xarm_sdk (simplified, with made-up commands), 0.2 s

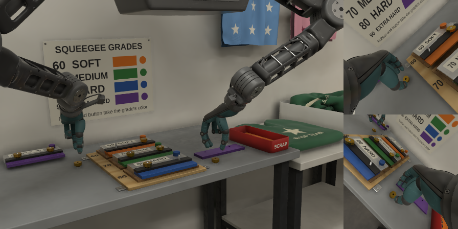R 37 -148 908, 0 0 -100, 98 19 0, 34, tips 15 22 124, 24 71 126, 7 72 126, -10 40 65. L 280 198 915, 0 0 -100, -96 29 0, 34, tips 15 -22 124, 24 -71 126, 6 -71 125, -10 -40 66. Base. Camera -773 578 1236, 80 -56 -21, -58 -82 -3
right.set_servo_cartesian([36.7, -147.9, 908.3, -180.0, 0.3, 100.9])
right.set_gripper_position(305)
right.move_thumb(14.5, 22.3, 124.2)
right.move_index(23.7, 71.5, 125.5)
right.move_middle(6.7, 71.9, 125.6)
right.move_ring(-10.4, 40.1, 65.5)
left.set_servo_cartesian([279.7, 198.2, 915.2, 179.9, 0.0, -106.6])
left.set_gripper_position(302)
left.move_thumb(15.3, -22.2, 124.4)
left.move_index(23.6, -71.3, 125.5)
left.move_middle(6.1, -71.2, 124.8)
left.move_ring(-10.0, -40.4, 66.2)
base.move(0.0, 0.0, 0.0)

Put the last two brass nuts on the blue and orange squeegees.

right.set_servo_cartesian([36.9, -147.9, 908.3, -180.0, 0.2, 100.9])
right.set_gripper_position(304)
right.move_thumb(14.7, 22.1, 124.2)
right.move_middle(6.7, 72.0, 125.6)
right.move_ring(-10.4, 40.0, 65.2)
left.set_servo_cartesian([288.4, 201.2, 908.5, 179.9, -0.1, -104.2])
left.set_gripper_position(298)
left.move_thumb(15.7, -22.8, 124.3)
left.move_index(23.4, -70.8, 125.6)
left.move_ring(-9.9, -40.3, 65.6)
base.move(0.0, -0.1, 0.0)
